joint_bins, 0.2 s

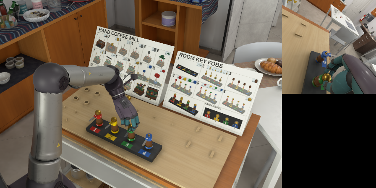R joints -19 23 -1 96 -32 82 129, 479 29 946, 1 0 -100, -17 -98 0, 17, tips 14 31 124, 24 63 125, 6 63 125, -10 43 56, -22 42 51. Torso joints 585. Base. Camera -104 -610 1783, 56 55 -61, 69 -72 -1

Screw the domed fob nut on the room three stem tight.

133 147 115 100 168 162 178 6 128 126 128 128 128 128 128 129 128 128 128 128 128 128 128 128 128 128 128
